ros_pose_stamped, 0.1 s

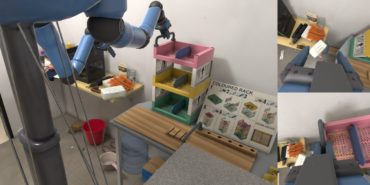R 808 31 1303, 58 1 -82, 2 -100 0, 17. L 593 361 1172, 64 9 -77, 14 -99 0, 94. Base. Camera -412 -775 1624, 68 58 -45, 65 -76 0
right_pose: {position: {x: 0.8081, y: 0.0314, z: 1.3028}, orientation: {x: -0.953, y: -0.008, z: -0.303, w: 0.003}}
right_gripper: {position: 0.0172}
left_pose: {position: {x: 0.5927, y: 0.3613, z: 1.1718}, orientation: {x: -0.937, y: -0.066, z: -0.342, w: 0.022}}
left_gripper: {position: 0.0940}
base: {forward: 0.0000, left: 0.0000, turn_left: 0.000}

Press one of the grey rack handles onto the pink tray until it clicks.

right_pose: {position: {x: 0.8071, y: 0.0312, z: 1.3023}, orientation: {x: -0.952, y: -0.013, z: -0.305, w: 0.002}}
right_gripper: {position: 0.0362}
left_pose: {position: {x: 0.5919, y: 0.3614, z: 1.1715}, orientation: {x: -0.937, y: -0.066, z: -0.342, w: 0.022}}
base: {forward: -0.0001, left: -0.0001, turn_left: 0.000}
